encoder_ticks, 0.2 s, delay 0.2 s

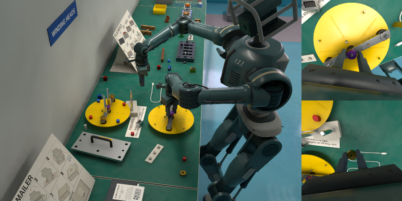R joints 88 54 -99 88 -90 79 -150, 503 -315 123, 0 1 -100, 8 -100 -1, 25. L joints 89 -2 -110 89 -90 70 -147, 373 -84 79, 0 0 -100, -85 -52 0, 35. Torso joints 424. Base. Camera 626 1189 1135, -9 -79 -60, -99 11 0
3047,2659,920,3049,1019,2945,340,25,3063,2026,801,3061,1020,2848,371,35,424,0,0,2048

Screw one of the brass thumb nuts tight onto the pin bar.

3048,2658,920,3049,1019,2946,340,1,3113,2066,837,3115,1055,2883,449,41,424,0,0,2048
